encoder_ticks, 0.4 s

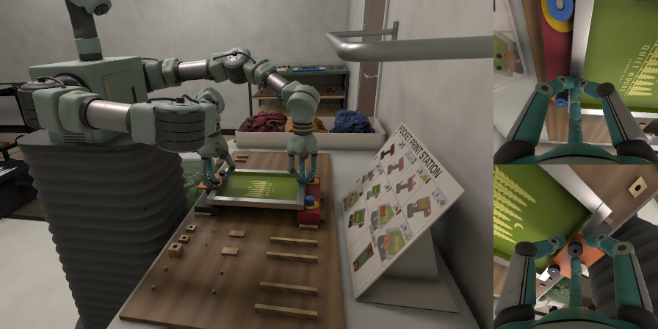R joints 86 15 -95 119 -130 105 63, 365 -6 107, 0 0 -100, -99 -14 0, 37, tips 0 -26 147, 23 13 147, -23 13 146. L joints 98 2 -126 52 -83 81 -126, 624 48 97, 0 0 -100, -81 -59 0, 0, tips 0 4 146, 5 -5 146, -5 -5 146. Torso joints 327. Base. Camera 661 -829 521, -21 90 -39, 98 21 -6
3023,2219,972,3403,568,3247,2767,37,0,-26,147,23,13,147,-23,13,146,3162,2068,615,2635,1105,2966,617,0,0,4,146,5,-5,146,-5,-5,146,327,0,0,2048

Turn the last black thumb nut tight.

3113,2207,872,3401,674,3098,2110,37,0,-26,147,23,13,147,-23,13,146,3158,2068,614,2632,1104,2964,616,23,0,-16,134,-19,10,127,19,10,127,327,0,0,2048
